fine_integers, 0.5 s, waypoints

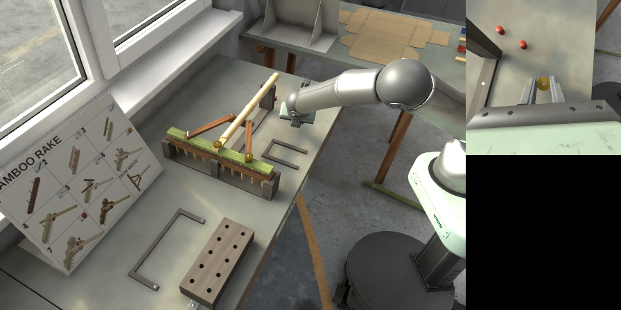R 438 -324 48, -20 -56 -80, -94 34 0, 24. Camera 743 625 878, -6 -69 -72, -100 8 0
43838,-32429,4775,14812,-21045,4957,2412

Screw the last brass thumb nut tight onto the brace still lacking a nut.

50007,-30671,13948,20206,-17058,6710,37
